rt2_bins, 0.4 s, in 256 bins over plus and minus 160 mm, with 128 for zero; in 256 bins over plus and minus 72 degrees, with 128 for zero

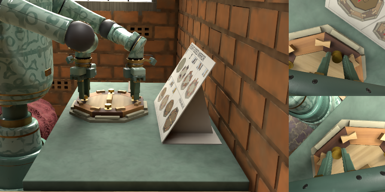R 278 39 879, 0 0 -100, 36 93 0, 24. L 479 67 880, 0 0 -100, 46 -89 0, 31. Base. Camera 650 -1239 1284, -10 95 -29, 99 11 2

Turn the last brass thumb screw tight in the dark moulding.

0 128 128 128 128 128 125 218 128 128 128 128 128 128 183 128 128 128
